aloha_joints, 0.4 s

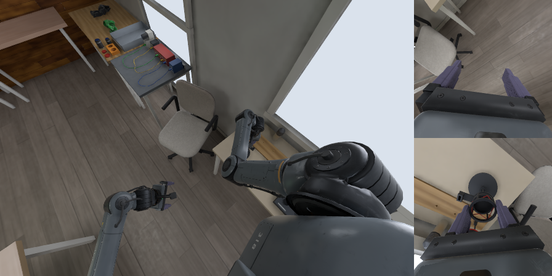R joints 27 -7 75 84 80 -62 -92, 252 -524 180, 0 0 -100, 86 51 0, 56. L joints 40 18 -64 82 -74 -32 164, 400 2 248, -8 -30 -95, -53 82 -22, 94. Torso joints 733. Base. Camera 199 -49 1046, 28 -35 -89, -78 -62 0
[0.692, 0.321, -1.109, 1.432, -1.298, -0.554, 2.863, 1.00, 0.472, -0.126, 1.302, 1.462, 1.394, -1.077, -1.597, 0.60, 0.733, 0.000, 0.000, 0.000]

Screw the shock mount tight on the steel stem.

[0.691, 0.321, -1.109, 1.433, -1.299, -0.554, 2.864, 1.00, 0.626, -0.130, 1.515, 1.478, 1.326, -0.918, -0.862, 0.49, 0.733, 0.000, 0.000, 0.000]
